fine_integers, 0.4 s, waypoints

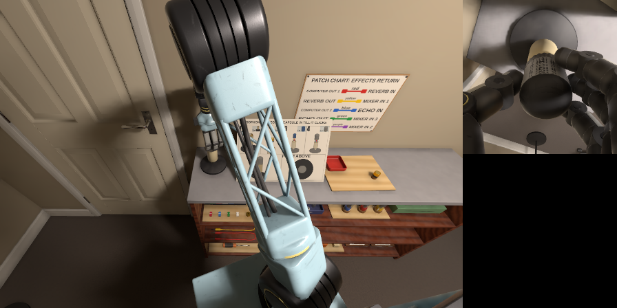R 693 33 998, 1 0 -100, -100 -8 -1, 45, tips 0 -29 175, 30 23 176, 0 39 178, -30 23 176. Camera 17 176 1623, 65 -24 -72, -34 -94 0
69321,3304,99800,-23004,21294,-97,4462,0,-2884,17512,3034,2309,17590,0,3908,17797,-3034,2280,17604

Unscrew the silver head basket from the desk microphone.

69196,3539,99884,-27240,15529,-51,2983,0,-1281,16968,3034,2004,17553,0,2514,17605,-3034,1962,17583
